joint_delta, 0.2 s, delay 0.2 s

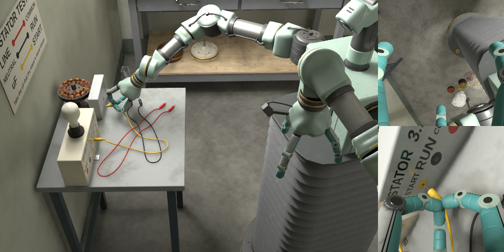R joints 91 55 -123 71 69 -34 -110, 666 -523 50, 63 -19 -75, -72 22 -66, 2, tips 0 -6 130, 10 4 133, -10 3 133. L joints 130 49 -80 118 -101 143 -66, 307 228 426, 0 0 -100, 0 -100 0, 142, tips 0 82 147, 71 -41 147, -71 -41 147. Torso joints 351. Base. Camera 737 810 1160, -20 -70 -69, -96 29 -2

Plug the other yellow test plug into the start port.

R477474521447555506437498t500502499i491497494m509497495 L501500500500500501499500 B500500500
